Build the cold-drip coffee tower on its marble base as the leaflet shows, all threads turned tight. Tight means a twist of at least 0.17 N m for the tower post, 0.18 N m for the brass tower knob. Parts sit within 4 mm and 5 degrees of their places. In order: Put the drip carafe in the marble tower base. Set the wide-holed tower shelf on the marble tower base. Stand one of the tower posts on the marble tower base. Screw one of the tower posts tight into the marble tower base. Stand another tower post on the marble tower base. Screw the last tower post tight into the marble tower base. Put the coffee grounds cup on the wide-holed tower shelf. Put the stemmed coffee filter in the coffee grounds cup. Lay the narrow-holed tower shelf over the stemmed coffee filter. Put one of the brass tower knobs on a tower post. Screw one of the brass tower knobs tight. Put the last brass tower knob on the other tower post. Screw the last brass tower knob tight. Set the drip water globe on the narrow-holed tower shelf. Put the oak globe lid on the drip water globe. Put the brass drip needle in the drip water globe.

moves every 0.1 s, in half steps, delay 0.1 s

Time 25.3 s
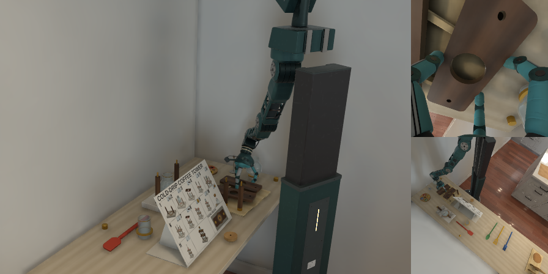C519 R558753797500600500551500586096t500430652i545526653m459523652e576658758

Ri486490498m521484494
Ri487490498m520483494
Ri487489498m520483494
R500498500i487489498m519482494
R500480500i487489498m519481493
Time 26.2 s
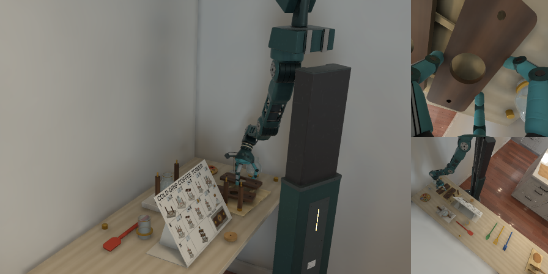C519 R558744797500600502555498583095t500430652i544525653m460523652e578664748

R494448510514532508500i491488498m516479493
R493456512514536508500t499530500i492489499m516478494
R491460513513536509500t499530500i492489499m516478494
R491460512515536512500t499530500i493489499m515477494
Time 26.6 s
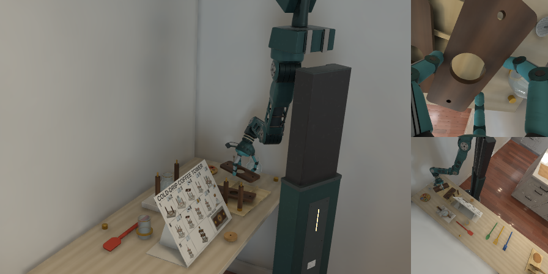C519 R557733799496599512573495568095t500430652i544525653m460523652e581668738

R493458512515534512500t499530500i493489499m515477494
R492452514513534511500t499530500i494489499m515476494
R489446517510534513500t499530500i495489499m515476494
R486438518509536514500t499530500i495488499m515476494
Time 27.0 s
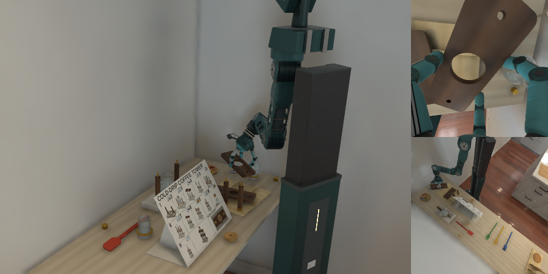C519 R555724802492597523588496547095t500430652i544525653m460523652e582670731

R485430522508536514500t499531500i495488499m515477494
R484420524505536515500t499531500i496488499m515477494
R481412527505536515500t499531500i496488499m515477494
R481416527503536514500t499531500i496487499m515477494
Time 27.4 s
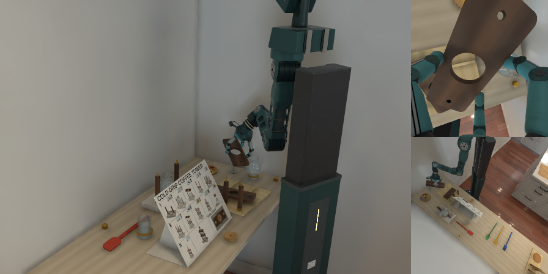C519 R552709807489595529597504523095t500430652i544525653m460523652e582670730

R482422525501536515500t499531500i497487499m515477494
R482428525501534515500t499531500i497487499m515477494
R480428524501534515500t499531500i497486499m516477494
R478428524500536517500t499531500i498486499m516478494
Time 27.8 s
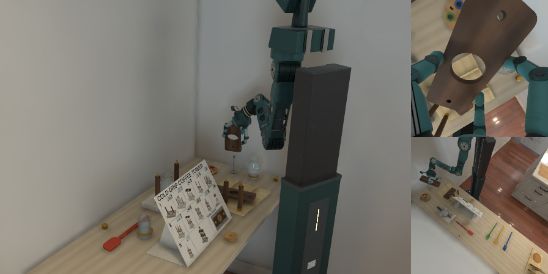C519 R548693812488593533599514498095t500430652i544525653m460523652e581669734

R479428522500536517500t499531500i498486499m516478494
R479426522500534517500t499531500i499486499m516478494
R477428521498532516500t498531500i499485498m516478494
R480434518499530515500t498531500i499485498m516478494
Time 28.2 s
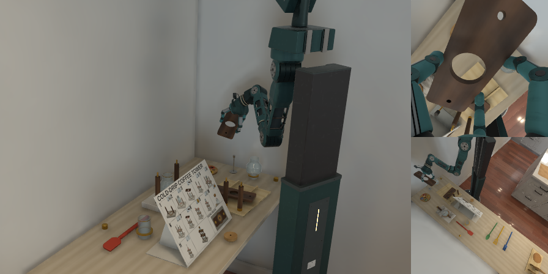C519 R543678817485592536593525473095t500430652i544526653m460523652e578667740

R483444515498524512500t498531500i500485499m516478494
R487458510499518508500t498531500i500485499m516478494
R493470508500512506500t498531500i500484499m516479494
R497484503t498531500i500484499m516479494
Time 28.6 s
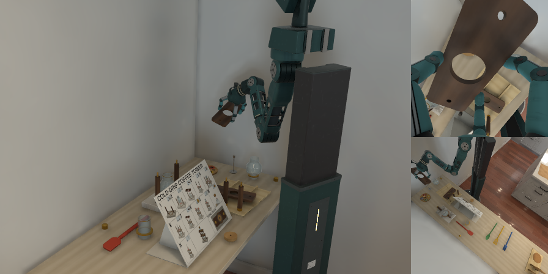C519 R540667820484592537585532458095t500430652i544526652m460523652e576665744

Rt498531500i500484499m516479494
Rt498531500i500484499m516479494
Rt498531500i500484499m516479494
R500500500500502500500t498531500i500484499m516479494 B499500501
Rt498531500i500484499m516479494 B494500505
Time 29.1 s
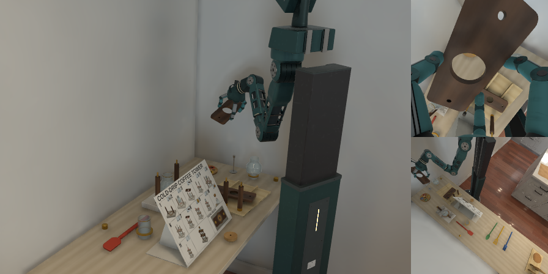C519 R539666820484591537584533457095t500430652i544526652m460523652e576665745

Rt498531500i500484499m516479494 B484500513
Rt498531500i500484499m516479494 B471500521
Rt498531500i500484500m516479494 B458499526
R505494489t498531500i500484500m516479494 B448499532
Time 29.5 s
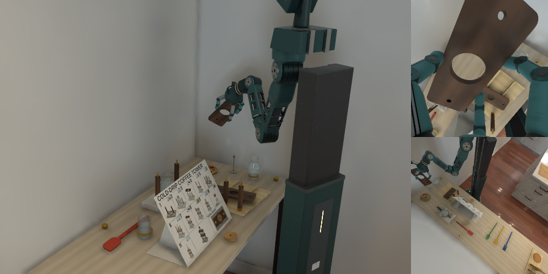C519 R536667811482592536587532462095t500430652i544526652m460523652e578665735

Rt498531500i500484499m516479494 B441499540
Rt498531500i500484499m516479494 B436499545
Rt498531500i500484499m516479494 B433498550
R499500502500498500500t498531500i500484499m516479494 B432498553
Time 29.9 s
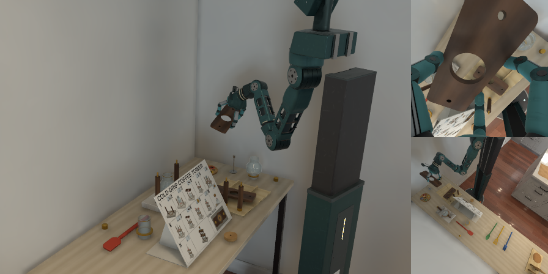C519 R538666782477591534591532473095t500430652i544526652m460523652e589665712

R500498500t498531500i500484499m516479494 B434498552
Rt498531500i500484499m516479494 B439499548
Rt498531500i500484499m516479494 B445499544
Rt498531500i500484499m516479494 B454499539
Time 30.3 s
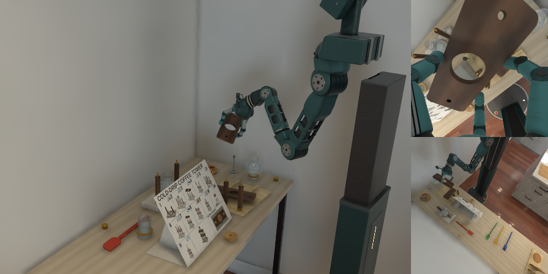C519 R543666751472591530594532488095t500430652i544526652m460523652e603665690

Rt498531500i500484500m516479494 B465500531
Rt498531500i500484500m516479494 B477500520
R496504504t498531500i500484499m516479494 B489501510
R497504506t498531500i500484499m516479494 B502501508
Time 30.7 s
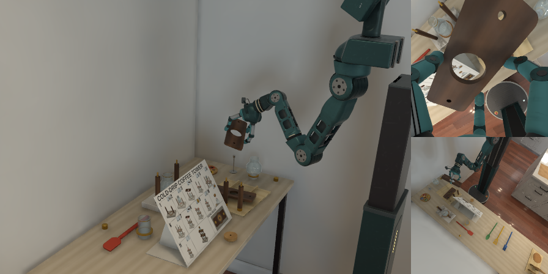C519 R547666736470591528594533495095t500430652i544526652m460523652e610665682

Rt498531500i500484499m516479494 B515501514
Rt498531500i500484499m516479494 B528501524
R491502503t498531500i500484499m516479494 B539502534
R490502501t498531500i500484499m516479494 B549503542
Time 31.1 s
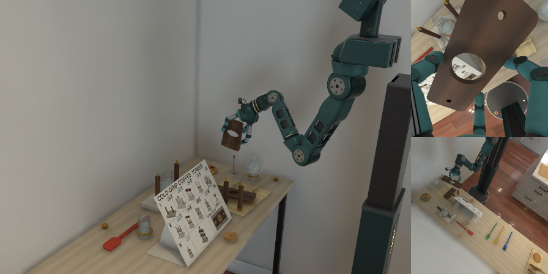C519 R537666736469591527594533499095t500430652i544526652m460523652e600665685

Rt498531500i500484499m516479494 B558503547
Rt498531500i500484499m516479494 B564504549
Rt498531500i500484500m516479494 B567504552
R499500498t498531500i500484500m516479494 B568504554
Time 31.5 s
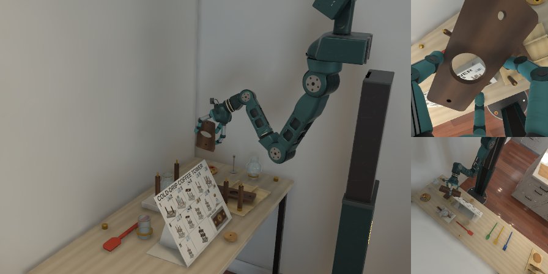C519 R503666731466591522594533512095t500430652i544526652m460523652e572665689

Rt498531500i500484500m516479494 B568504552
Rt498531500i500484499m516479494 B564504550
Rt498531500i500484499m516479494 B558503545
Rt498531500i500484499m516479494 B550502537
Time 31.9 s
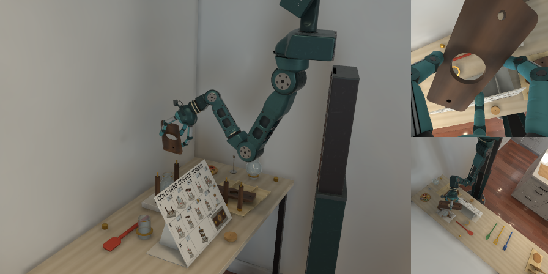C519 R467666720463591516591532526095t500430652i544526652m460523652e542665690

Rt498531500i500484499m516479494 B540502530
Rt498531500i500484499m516479494 B529501523
Rt498531500i500484499m516479494 B516501512
R509494501t498531500i500484499m516479494
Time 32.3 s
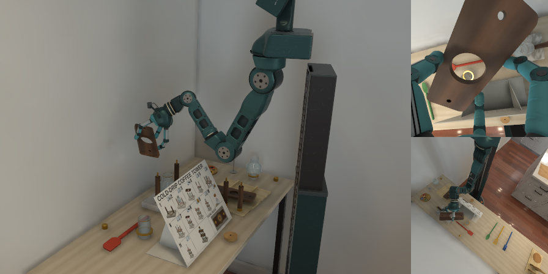C519 R447667712462592513589532534095t500430652i544526652m460523652e528665689

Rt498531500i500484499m516479494
R507496502t498531500i500484499m516479494
Rt498531500i500484499m516479494
Rt498531500i500484499m516479494
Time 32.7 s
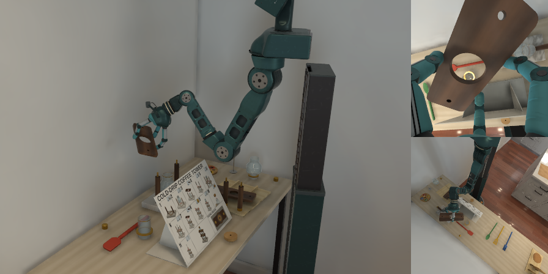C519 R449666713461591513588533534095t500430652i544526652m460523652e528665689

Rt498531500i500484499m516479494
Rt498531500i500484499m516479494
Rt498531500i500484500m516479494
Rt498531500i500484500m516479494
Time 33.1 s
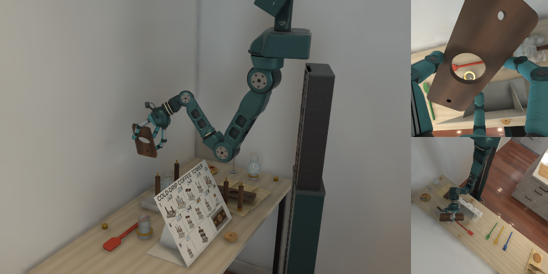C519 R447666712462591513588532534095t500430652i544526652m460523652e528665689

Rt498531500i500484500m516479494
R501500502t498531500i500484499m516479494 B500500500
R500508517497506499500t498531500i500484499m516479494
R504518537497514497500t498531500i500484499m516479494
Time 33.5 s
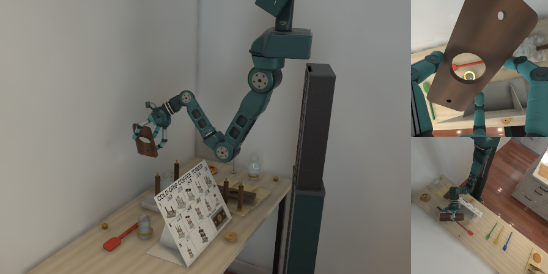C519 R448666713461591513588532534095t500430652i544526652m460523652e528665689

R506530560494524496500t498531500i500484499m516479494
R508538576492530495500t498531500i500484499m516479494
R505540581491532493500t498531500i500484499m516479494
R503540580491534493500t498531500i500484499m516479494
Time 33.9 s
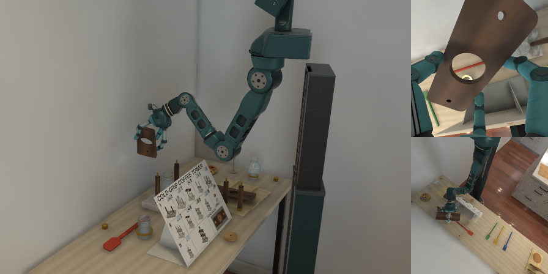C519 R449673725467593514594530516095t500430652i544526652m460523652e529664692

R500542579488534492500t498531500i500484499m516479494
R500546579488532490500t498531500i500484499m516479494
R499544575489532489500t498531500i500484499m516479494
R498542567489532487500t498531500i500484499m516479494
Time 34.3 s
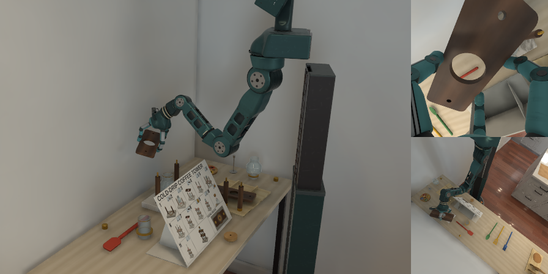C519 R449683742478597513597524491095t500430652i544526652m460523652e525661698

R496540562486530486500t498531500i500484499m516479494
R496540557486528486500t498531500i500484500m516479494
R494542552486528486500t498531500i500484500m516479494
R495544549488528485500t498531500i500484499m516479494
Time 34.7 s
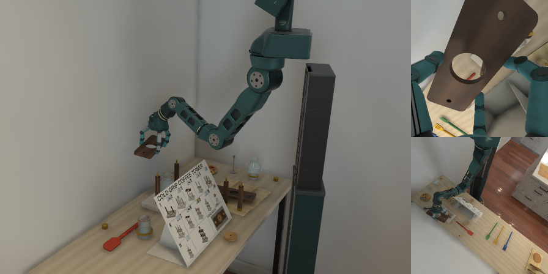C519 R449691754490599506594512469095t500430652i544526652m460523652e519655706

R494546541491524488500t498531500i500484499m516479494
R497548531492518490500t498531500i500484499m516479494
R498544518495512493500t498531500i500484499m516479494
R499532509t498531500i500484499m516479494
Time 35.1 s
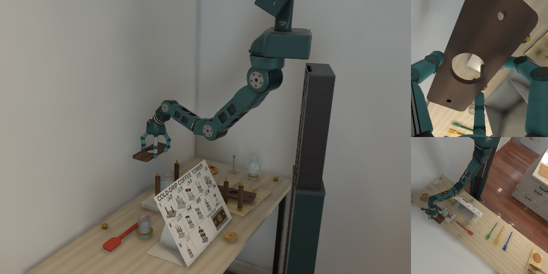C519 R448701762499600499589500454095t500430652i544526652m460523652e514648711

R501518502t498531500i500484499m516479494
Rt498531500i500484499m516479494
Rt498531500i500484499m516479494
R500500500t498531500i500484499m516479494
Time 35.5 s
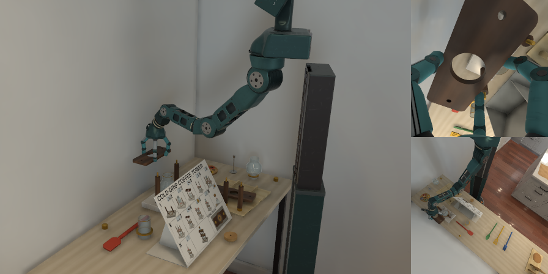C519 R448705763500600499588500452095t500430652i544526652m460523652e514648712

Rt498531500i500484500m516479494
Rt498531500i500484500m516479494
R502498499t498531500i500484500m516479494
R516498492t498531500i500484499m516479494
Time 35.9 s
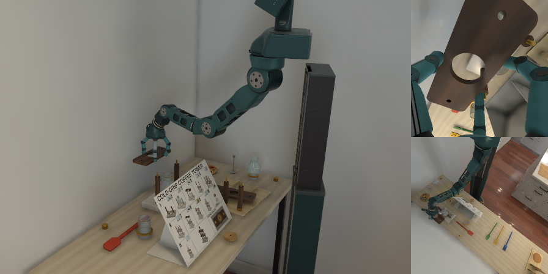C519 R448705763500600499588500453095t500430652i544526653m460523652e514648711

R532500483t498531500i500484499m516479494
R546500476500498500500t498531500i500484499m516479494
R554500473t498531500i500484499m516479494
R558500472498498501500t498531500i500484499m516479494
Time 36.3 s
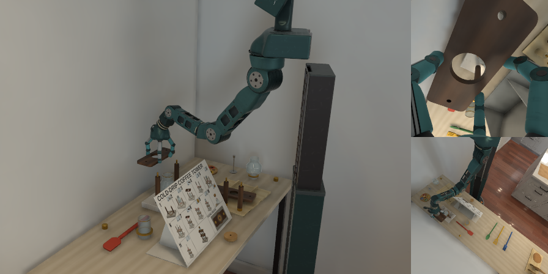C519 R457705759499600500588500453095t500430652i544526652m460523652e521655707

R555502470t498531500i500484499m516479494
R546508476500498500500t498531500i500484499m516479494
R536516482t498531500i500484499m516479494
R520520490t498531500i500484499m516479494
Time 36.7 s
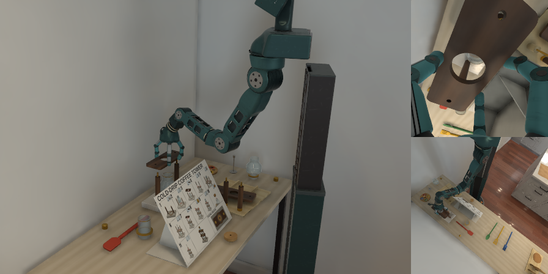C519 R467707754499600499589501454095t500430652i544526652m460523652e530662701

R507522495t498531500i500484499m516479494
R500516500t498531500i500484499m516479494
R498508501t498531500i500484499m516479494
Rt498531500i500484499m516479494
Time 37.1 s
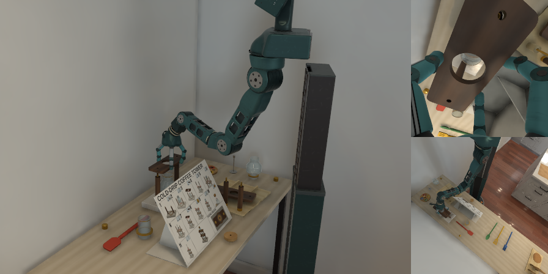C519 R467710753499600499589500454095t500430652i544526652m460523652e530662700

Rt498531500i501484500m516479494
Rt498531500i501484500m516479494
Rt498531500i500484500m516479494
R500500500t498531500i500484499m516479494
R499504498t498531500i500484499m516479494
R501510497t498531500i500484499m516479494
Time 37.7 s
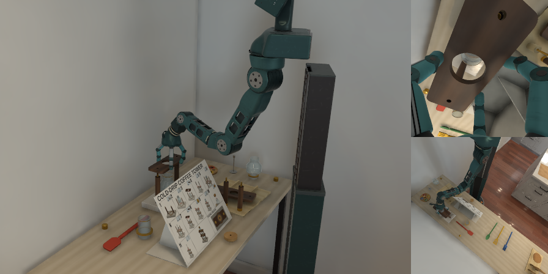C519 R467710753499600499589500454095t500430652i544526652m460523652e530662700

R501514497t498531500i500484499m516479494
R500514500t498531500i500484499m516479494
R500514500t498531500i500484499m516479494
R500514500t498531500i500484499m516479494
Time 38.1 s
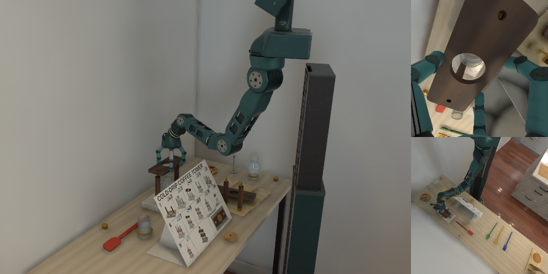C519 R467713753499600499589500454095t500430652i544526652m460523652e531663700

R500514500t498531500i500484499m516479494
R500512500t498531500i501484499m516479494
R500512500t498531500i501484499m516479494
R500512500t498531500i500484500m516479494
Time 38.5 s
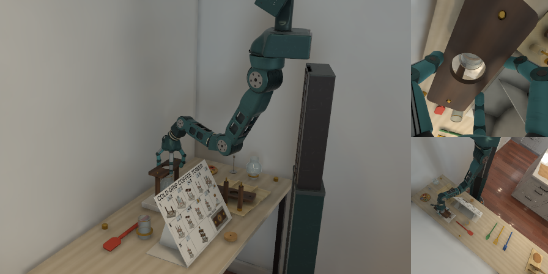C519 R467716753499600499589500454095t500430652i544526652m460523652e531663700

R500508500t498531500i500484500m516479494
Rt498531500i500484500m516479494
Rt498531500i500484499m516479494
Rt498531500i500484499m516479494
R500502500t499524501i499489500m515485496
Rt499509501i500496500m505493499
Rt500499500i501500500m499500500
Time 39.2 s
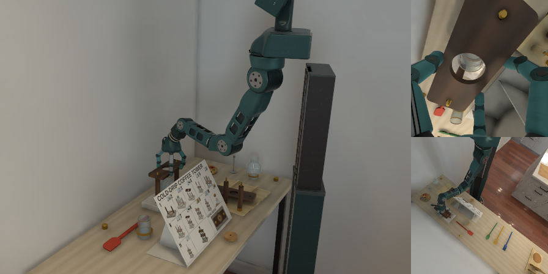C519 R467718753499600499589501454096t500429651i545526652m459523652e531663700

Rt500499500i501501500
Rt500499500i502501500m499501500
Rt500499500i503502500m498501500
Rt500498500i506504500m494503500
Rt500495500i512507500m483510500
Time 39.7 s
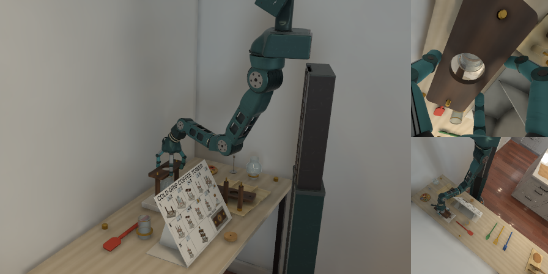C519 R467718753499600499589500454102t500426651i547527652m457525652e531663700

Rt500491500i515509500m477514499
Rt500495501i512507500m484509500
Rt500501501m493504500
Rt500506501
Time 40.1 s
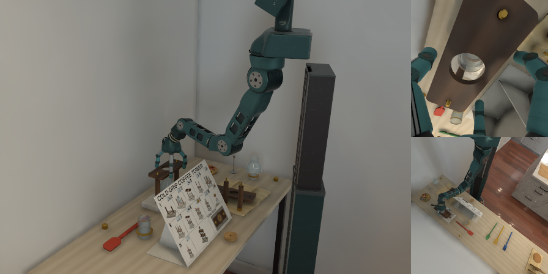C519 R467718753499600499589500454135t500419652i562536653m436537652e531663700

R500496500t500507501
R498478501t500505500
R496456501t500504500i498499500m502499500
R502440506501500502500t500508500i494496500m507496500
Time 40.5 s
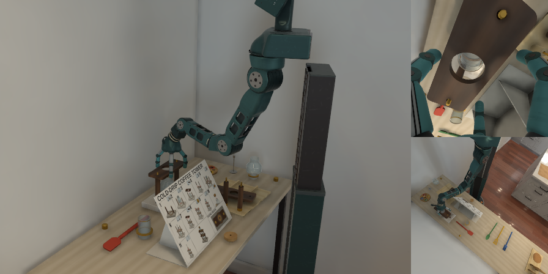C519 R467715753499600499589501454130t500426653i563536653m436537652e531662700

R514434509503498503500t500511500i490494500m511494500
R544438520510498509500i490494500m511494500
R571444529516498513500t500507500i490494500m511494500
R592456533521496516500t500505500i490494500m511494500
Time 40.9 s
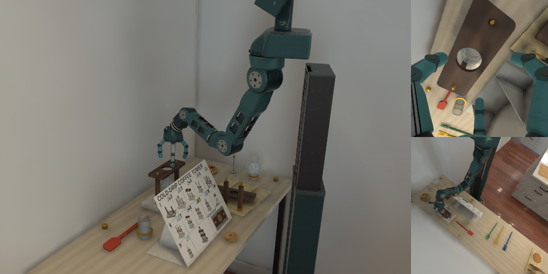C519 R472702756494600504589507455107t500437653i553530653m447530652e536665698

R600464532522496513500t500505500i490494500m511494500
R605478528521496509500t500507500i490494500m511494500
R604486526519494504500t500508500i490494500m510494500
R606494515515492499500t500509500i490494500m510494500
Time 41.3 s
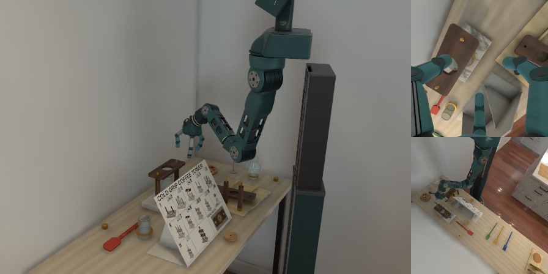C519 R493695763485597519589522460083t500445653i541524653m460523652e549669692

R606500502510490494500t500509500i489494500m510494500
R604504481505488492500t500512500i489494500m510494500
R599508462500488489500t500512500i495497500m504497500
R593512447495490487500t500512500i495497500m504498500
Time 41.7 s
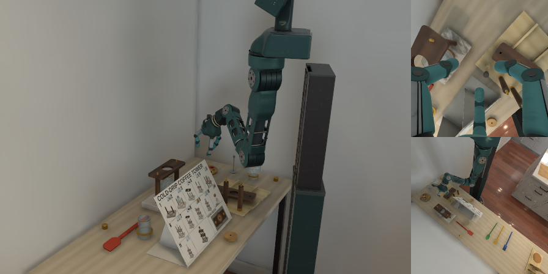C519 R514695762487596524593521469056t500458653i529516653m472516653e556671684

R589518440490490485500t500506500i498499500m501499500
R585522437484494487500t500505498i490494497m509495497
R583528436480496488500t500502500i499499500m501499500
R577536438479500489500t500502499i498499499m502499499
